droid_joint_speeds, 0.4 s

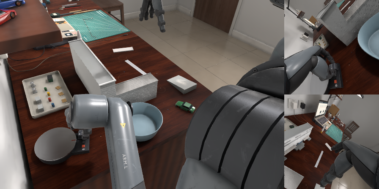R joints 75 46 -50 93 -125 87 -125, 604 -32 263, 0 0 -100, 100 0 0, 96, tips 17 -13 122, 29 106 124, 6 107 125, -18 107 121. L joints -16 25 -7 131 7 -73 13, 454 311 33, 4 13 -99, -100 4 -4, 6, tips 16 -31 122, 25 -62 124, 6 -45 64, -14 -43 57. Torso joints 587. Camera 24 370 540, 64 -40 -66, -52 -85 2

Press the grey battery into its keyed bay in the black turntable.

[0.00, 0.00, 0.00, -0.01, 0.00, 0.00, 0.00, 0.00, 0.000, 0.000, 0.000, 0.000, 0.000, 0.000, 0.000, 0.000, 0.000, 0.000, 0.000, 0.000, -0.01, 0.00, 0.00, -0.01, 0.00, 0.02, 0.00, 1.00, 0.000, 0.000, 0.000, 0.000, 0.000, 0.000, 0.000, 0.000, 0.000, 0.000, 0.000, 0.000, 0.000]
